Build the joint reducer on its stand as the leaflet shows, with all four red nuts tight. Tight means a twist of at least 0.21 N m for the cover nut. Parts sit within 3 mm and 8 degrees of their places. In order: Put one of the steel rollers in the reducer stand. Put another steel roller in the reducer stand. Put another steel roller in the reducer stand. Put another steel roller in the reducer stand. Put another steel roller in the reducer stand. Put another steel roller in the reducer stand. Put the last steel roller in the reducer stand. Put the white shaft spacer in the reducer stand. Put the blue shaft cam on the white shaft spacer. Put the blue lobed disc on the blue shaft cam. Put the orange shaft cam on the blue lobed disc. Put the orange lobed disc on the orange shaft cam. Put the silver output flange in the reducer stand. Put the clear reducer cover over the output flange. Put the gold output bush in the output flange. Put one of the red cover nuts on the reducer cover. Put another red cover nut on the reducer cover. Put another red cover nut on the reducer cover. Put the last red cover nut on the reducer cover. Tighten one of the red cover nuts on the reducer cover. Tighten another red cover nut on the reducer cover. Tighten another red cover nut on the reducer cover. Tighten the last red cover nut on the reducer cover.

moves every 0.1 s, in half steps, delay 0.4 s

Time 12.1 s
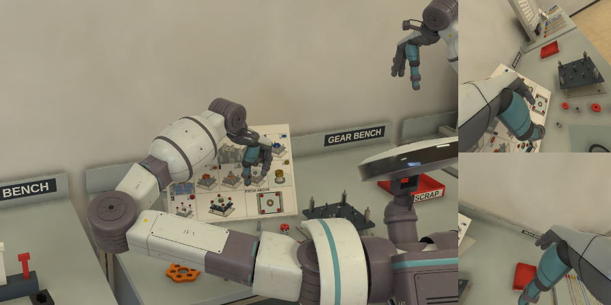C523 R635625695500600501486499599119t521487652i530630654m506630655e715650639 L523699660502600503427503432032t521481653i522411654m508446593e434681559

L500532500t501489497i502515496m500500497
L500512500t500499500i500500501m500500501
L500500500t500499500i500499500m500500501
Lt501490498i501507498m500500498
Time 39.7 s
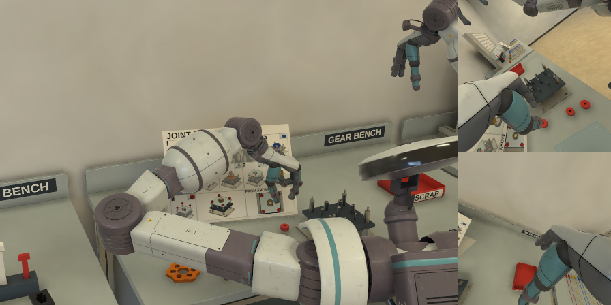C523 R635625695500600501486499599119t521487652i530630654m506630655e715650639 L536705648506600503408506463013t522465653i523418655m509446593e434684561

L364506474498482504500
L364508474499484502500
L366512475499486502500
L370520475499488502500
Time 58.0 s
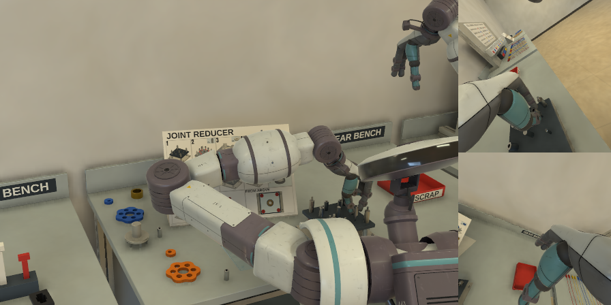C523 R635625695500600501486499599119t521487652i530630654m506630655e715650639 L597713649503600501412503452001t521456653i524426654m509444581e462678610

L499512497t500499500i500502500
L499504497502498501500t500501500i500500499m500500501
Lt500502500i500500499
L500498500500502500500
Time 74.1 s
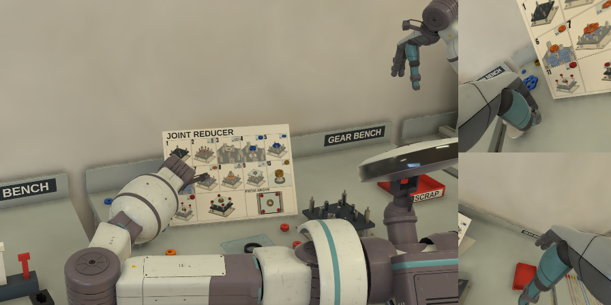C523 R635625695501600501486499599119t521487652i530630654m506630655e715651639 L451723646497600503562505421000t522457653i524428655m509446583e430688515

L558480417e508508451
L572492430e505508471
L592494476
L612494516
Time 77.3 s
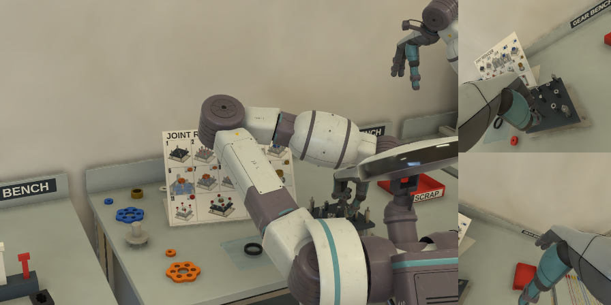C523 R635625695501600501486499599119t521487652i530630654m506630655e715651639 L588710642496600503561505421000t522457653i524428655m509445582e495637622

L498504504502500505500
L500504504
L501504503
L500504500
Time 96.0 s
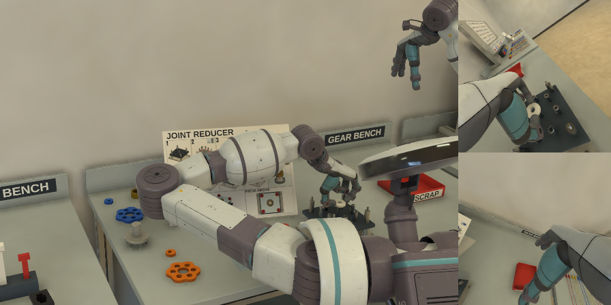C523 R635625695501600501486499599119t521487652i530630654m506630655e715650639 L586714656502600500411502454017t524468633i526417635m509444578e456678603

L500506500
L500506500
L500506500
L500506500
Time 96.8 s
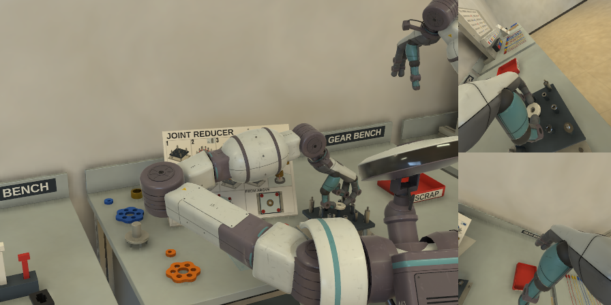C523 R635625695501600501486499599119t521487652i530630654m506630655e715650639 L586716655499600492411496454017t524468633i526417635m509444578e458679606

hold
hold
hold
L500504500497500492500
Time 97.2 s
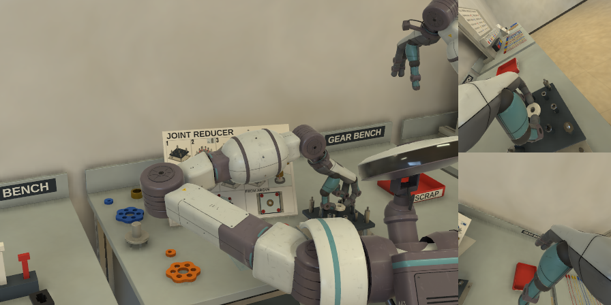C523 R635625695500600501486499599119t521487652i530630654m506630655e715650639 L586717655499600492411496454017t524468633i526417635m509444578e458679606

L497506501495500487500t501495498i501505498
L497506501496498489500t500498499i500502499
L500502500500498496500t500501500i500499500
Le495494496
L500498500500502500500t500502500i500499500m500500501
L500496500t500505500i499495500m500501506
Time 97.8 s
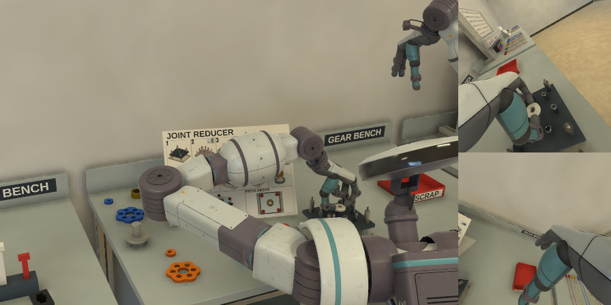C523 R635625695500600501486499599119t521487652i530630654m506630655e715651639 L586718655506599490411500454018t524468633i526416635m509444578e457682604

L500490500t500507500i499493500m500501507
L500474500t500505500m500500507
L500452500t500499500i500501500m500501510
L500424500500496500500t500495499i500504499m500501507e503460499
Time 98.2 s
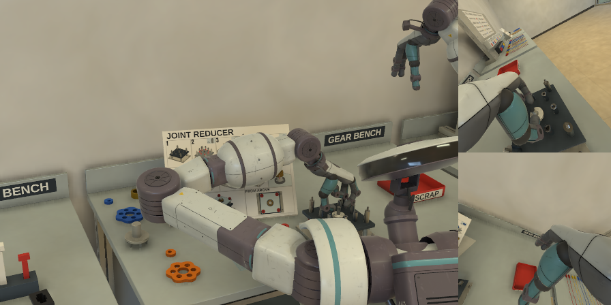C523 R635625695500600501486499599119t521487652i530630654m506630655e715651639 L586718655506599490411501454020t524469633i525415635m509444579e456682604

L500402500502492501500t500499500i500501500m500500505e505444498
L500382500502490501500t501500500i500500501e511438501
L496370500500490500500t500499500i500502500m500500499e513438500
L479368506500488500500t500499500i500501500m499500500e507438490
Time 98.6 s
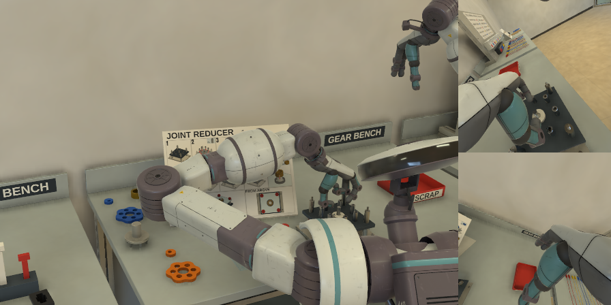C523 R635625695501600501486499599119t521487652i530630654m506630655e715651639 L586709655506599490412501453024t524473633i525412635m509446592e457677604

L458378509502486501500i500501500e499446479
L423404516502486501500t500499500m500500501e481466462
L394434522502486501500e464490447
L373466528499484502500e454506438
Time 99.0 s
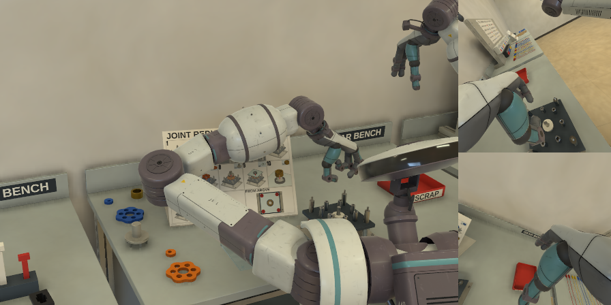C523 R635625695500600501486499599119t521487652i530630654m506630655e715651639 L585686655507599491415501447022t524472633i525413635m509446592e459664603

L368488529499484502500e454518438
L368500529501484503500e454520433
L368502529501482503500
L366500529501482503500
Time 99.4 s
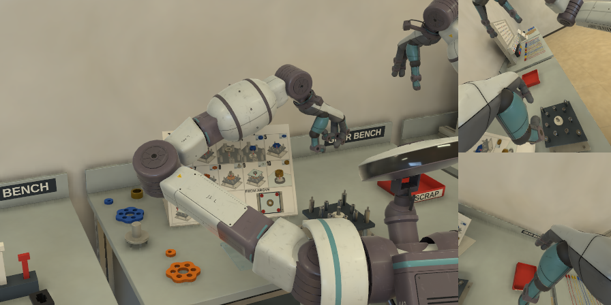C523 R635625695500600501486499599119t521487652i530630654m506630655e715651639 L568668659507600493421501439021t524471633i525413635m508446593e452661593

L365502530501482503500e469520445
L365502530503482504500e474512448
L368502529503480504500e478514454
L369502528501480503500e483516463
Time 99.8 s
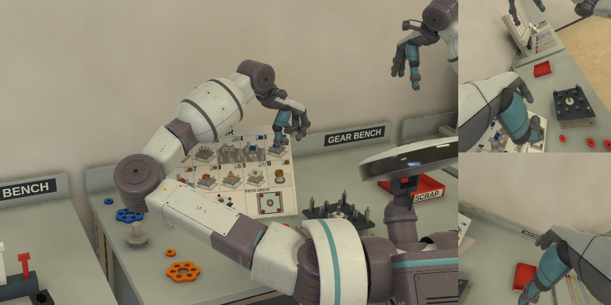C523 R635625695500600501486499599119t521487652i530630654m506630655e715651639 L541668665507600494429501429021t524470633i525413635m508446593e444666580

L368500529501480503500e485510466
L367502531500480504500e489508472
L368502529502480505500e492502476
L368504529502480505500e494502481
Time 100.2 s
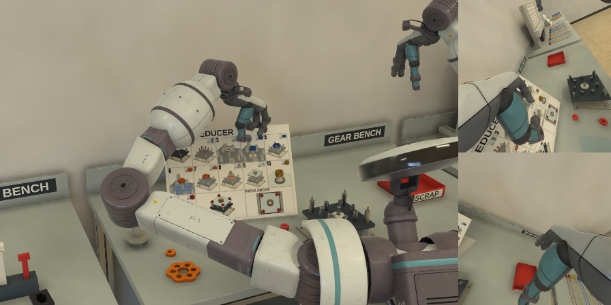C523 R635625695500600501486499599119t521487652i530630654m506630655e715651639 L513668671507600496439502421021t524470633i525413635m508446593e439669570

L367500531503480504500
L369500532501480503500
L368502529500480504500
L370502530502482505500e503494504
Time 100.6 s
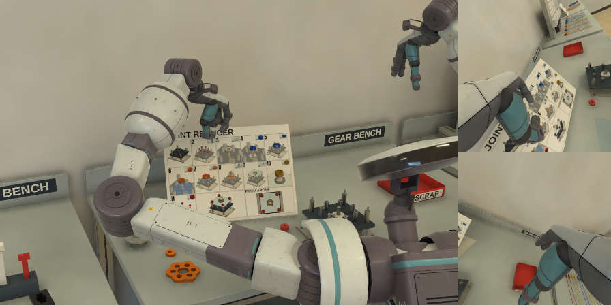C523 R635625695500600501486499599119t521487652i530630654m506630655e715651639 L486668677506600498451501413021t524470633i525413635m508446593e437671564

L369502532502482505500e506488514
L369502532502480505500e508488520
L369502532500480504500e514486527
L369502532502482505500
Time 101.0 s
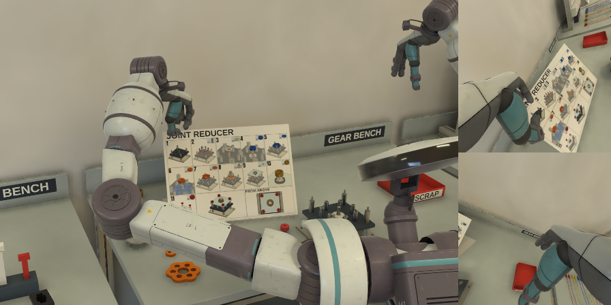C523 R635625695501600501486499599119t521487652i530630654m506630655e715651639 L458667683506600499464501407021t524470633i525413635m508446593e437671565

L370506530502482505500
L374520530502482505500
L381542529500482504500
L404578524499482506500e509510522
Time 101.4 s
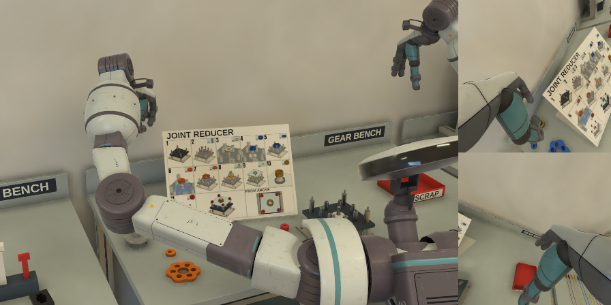C523 R635625695501600501486499599119t521487652i530630654m506630655e715651639 L427668690505600500477501403021t524470633i525413635m508446593e439668571

L431606518501484507500
L462626510502484505500
L484634506502484505500
L497638501501486503500e470560443
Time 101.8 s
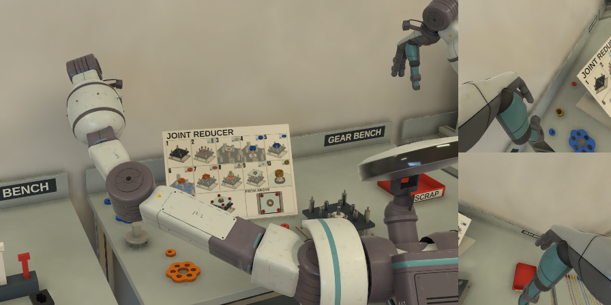C523 R635625695501600501486499599119t521487652i530630654m506630655e715651639 L405673695504600501488501401021t524470633i525413635m508446593e444667580

L502636501501488503500
L504628502501490503500
L504614502502492501500
L502592501502494501500
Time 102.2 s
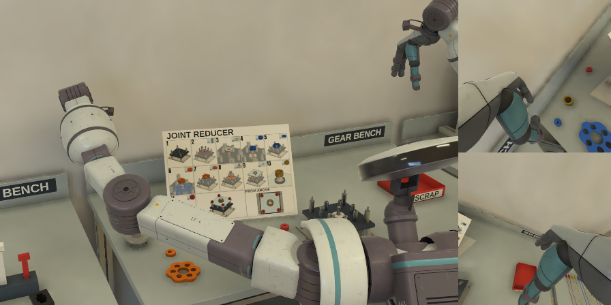C523 R635625695500600501486499599119t521487652i530630654m506630655e715651639 L398702697501600501500501400021t524470633i525413635m508446593e438679572

L500568500e494514488
L502536501e498508495
Le499502497
L503502499
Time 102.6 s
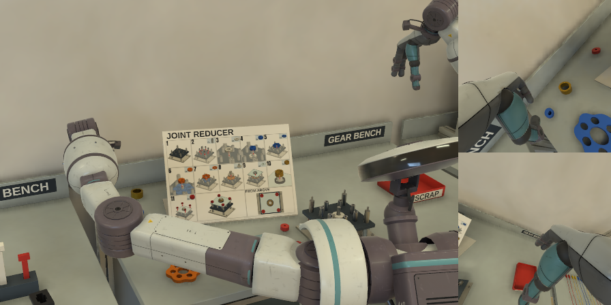C523 R635625695500600501486499599119t521487652i530630654m506630655e715651639 L398726697500600501507501400021t524470633i525413635m508446593e435687566

hold
hold
hold
L509510509500498500500
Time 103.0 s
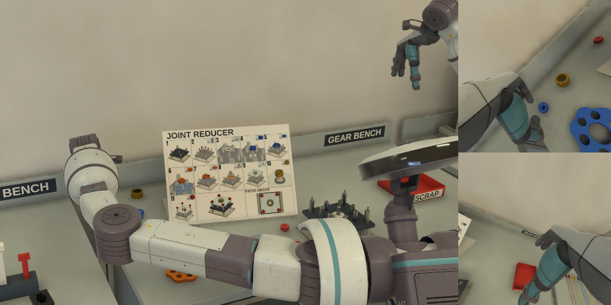C523 R635625695500600501486499599119t521487652i530630654m506630655e715651639 L398731697500600501507501400021t524470633i525413635m508446593e435688565

L517522515500496500500
L520534519
L515538514500498500500
L509536509
L504526502
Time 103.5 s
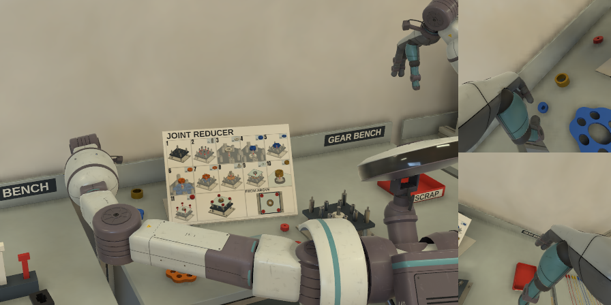C523 R635625695501600501486499599119t521487652i530630654m506630655e715651639 L399732698500600501508501400021t524470633i525413635m508446593e435689565

L500514500
hold
hold
hold
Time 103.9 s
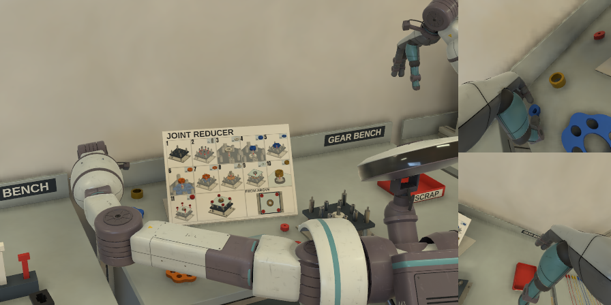C523 R635625695501600501486499599119t521487652i530630654m506630655e715651639 L402739701500600501509501400021t524470633i525413635m508446593e436691566

L501498498t499497500i500503500
L501490498t500495500i501504500
L500490500498498499500i501504500
Li500504500
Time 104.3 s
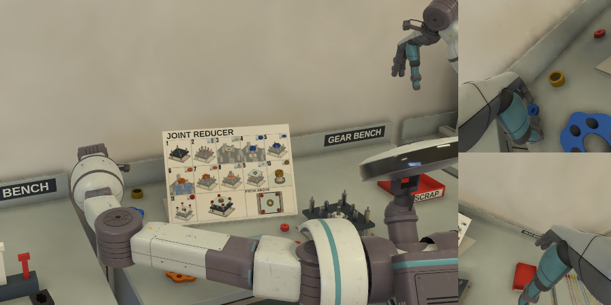C523 R635625695500600501486499599119t521487652i530630654m506630655e715651639 L402740701500600502509502400021t524470633i525413635m508446593e436691566

Li500504500
L498500499500502500500t500499500i500504500
Lt500498500i501504500
Lt500499500i500501500
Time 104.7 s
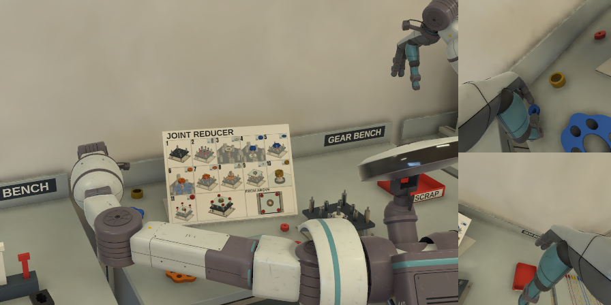C523 R635625695501600501486499599119t521487652i530630654m506630655e715651639 L402738701500600501510501401014t524466633i526418635m508446593e436691566

Lm500500499
Lt500497498i500503498m500500496
L500498500t501495498i501505498
L500482500m500500496
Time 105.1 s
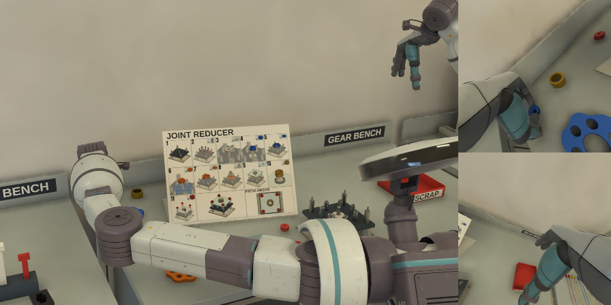C523 R635625695500600501486499599119t521487652i530630654m506630655e715651639 L402738700500600501509501400012t524465633i526421635m508446593e436691566

L500462500t500494498i501506498m500500496
L500436500500504500500m500500496e503476508
L500414500500508500500m500500496e506470512
L502390501500514500500m500500496e509462522
L502376501500516500500e513458533
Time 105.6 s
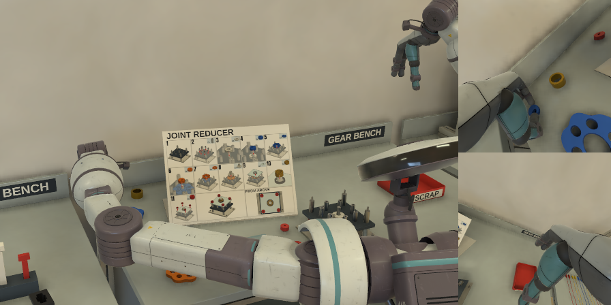C523 R635625695501600501486499599119t521487652i530630654m506630655e715651639 L402736700500600501509501400011t525465633i526421635m509445588e436690567

L501366503500518500500m500500496e519452543
L502366501500520500500e524446552
L504366500499522502500e533438556
L509368500497522501500t501494498m500499498e542432560
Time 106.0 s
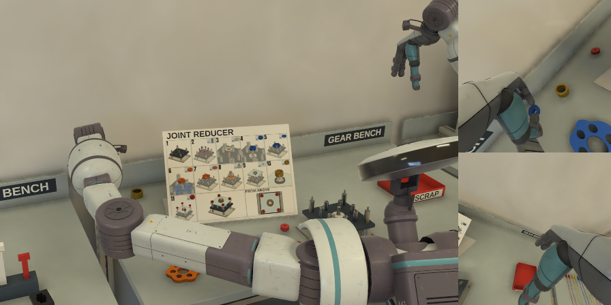C523 R635625695501600501486499599119t521487652i530630654m506630655e715651639 L402713700500600502501502400011t524465633i526421635m509445583e437683570

L529374496497522501500e538434550
L556386489497524501500e527448526
L586414479499526502500e501474489
L608444474500526500500e483498465
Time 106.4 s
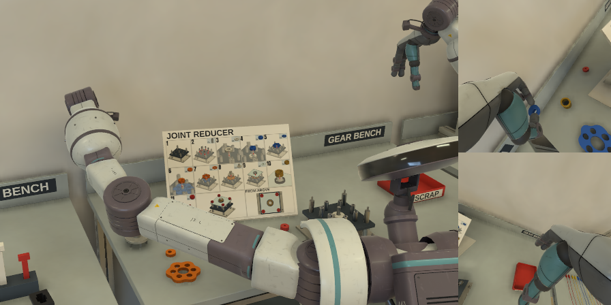C523 R635625695501600501486499599119t521487652i530630654m506630655e715651639 L402689700500600502488502401011t524465633i526421635m509445580e443671581

L621474470498526499500e476514457
L628492469499526497500e475520459
L632502471499528497500e480522468
L632502471499528497500e485516475
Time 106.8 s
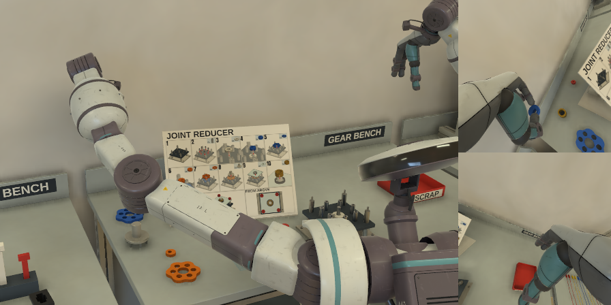C523 R635625695500600501486499599119t521487652i530630654m506630655e715651639 L416668697499600501471501404012t524465633i526421635m509444578e444664580

L632500471497530496500e492510485
L633500469497530496500e494510488
L633502469497530496500e497512496
L633502469499530497500e500508504
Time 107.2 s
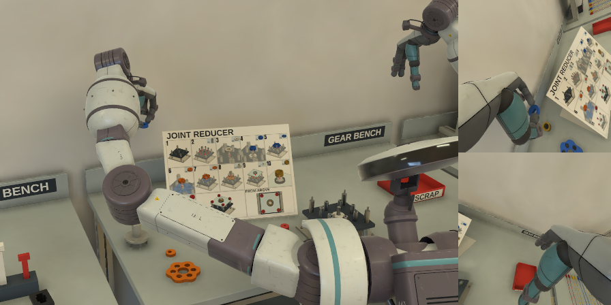C523 R635625695500600501486499599119t521487652i530630654m506630655e715651639 L442666691499600502453501412012t524465633i526421635m509444578e440668573

L634502471499530497500e503504508
L634502471499530497500e506504516
L635500470497530496500e508500520
L633500469497530496500e512496526
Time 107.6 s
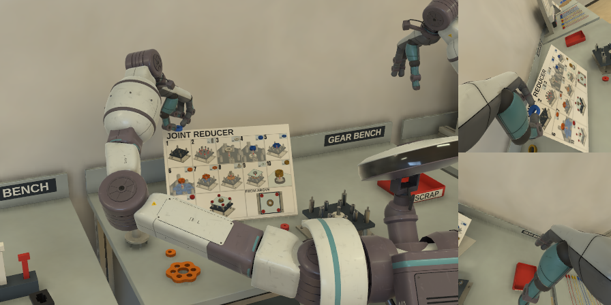C523 R635625695500600501486499599119t521487652i530630654m506630655e715650639 L469666684499600501436500423012t524465633i526421635m509444578e439670571

L633502469497530496500e516494532
L633502469499528497500e517498537
L635502470499528497500e520496541
L635502470499528497500e525490545
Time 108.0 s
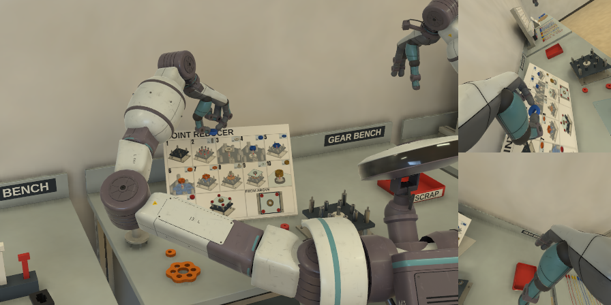C523 R635625695501600501486499599119t521487652i530630654m506630655e715651639 L496666678499600501421500439012t524465633i526421635m509444578e441669575

L635502470499528497500e530490552
L633502469498528499500e535490557
L635502470499528497500e541488562
L635502470499526497500e544486561
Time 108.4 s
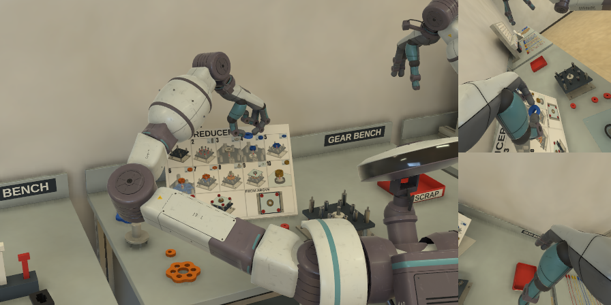C523 R635625695501600501486499599119t521487652i530630654m506630655e715650639 L523666671499600501410500456012t524465633i526421635m509444578e445667584

L633504469499526497500e549486564
L631508468498526499500e555488566
L626528470498524499500e552500563
L615554474499522497500e549514559
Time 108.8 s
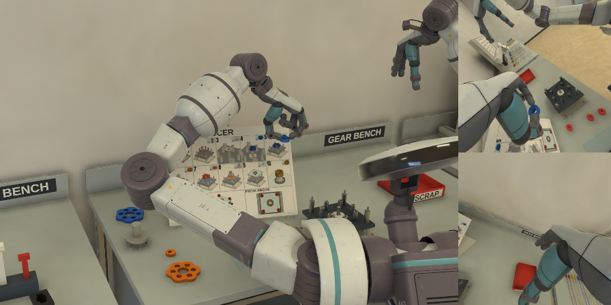C523 R635625695501600501486499599119t521487652i530630654m506630655e715650639 L553666664499600501403500476012t524465633i526421635m509444578e453664596

L587586480499520497500e527536544
L555612487499520497500e516552530
L526630493499520497500e499568515
L508630497501518498500
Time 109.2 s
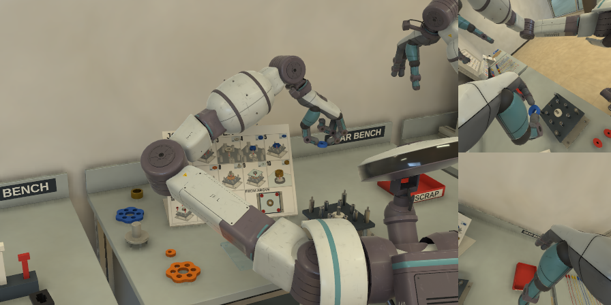C523 R635625695501600501486499599119t521487652i530630654m506630655e715651639 L576670658499600500400499492012t524465633i526421635m509444578e464663609

L500618500501514498500
L499598502500510500500e490554497
L500570500500506500500
L500546500
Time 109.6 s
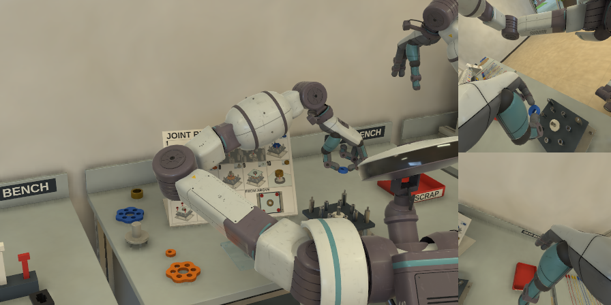C523 R635625695500600501486499599119t521487652i530630654m506630655e715651639 L587693656500600500400500506012t524465633i526421635m509444578e466675613

L500524500
hold
L500502500
L501502498
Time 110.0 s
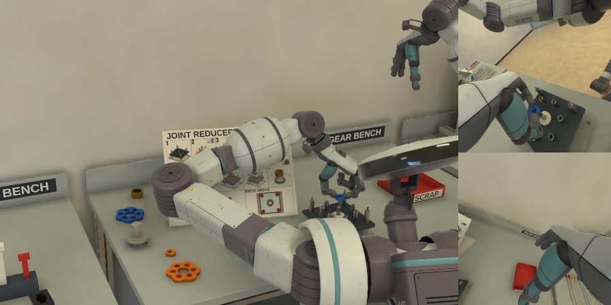C523 R635625695500600501486499599119t521487652i530630654m506630655e715650639 L587711656500600500401500513012t524465633i526421635m509444578e465684613

hold
hold
hold
L500502500497494501500
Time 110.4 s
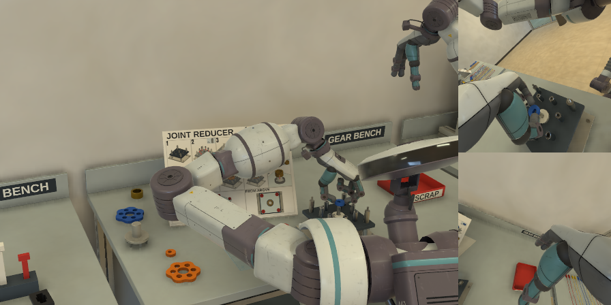C523 R635625695500600501486499599119t521487652i530630654m506630655e715650639 L587713656500600500401500513012t524465633i526421635m509444578e465685613

L502502501496486503500
L503504499496480505500
L503504499496482505500
L500504500498488504500
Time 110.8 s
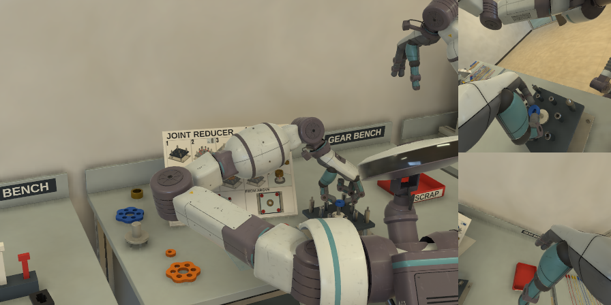C523 R635625695500600501486499599119t521487652i530630654m506630655e715650639 L587713656500600500401500511012t524465633i526421635m509444578e464685613

L500504500
L500504500
L500506500
L500506500
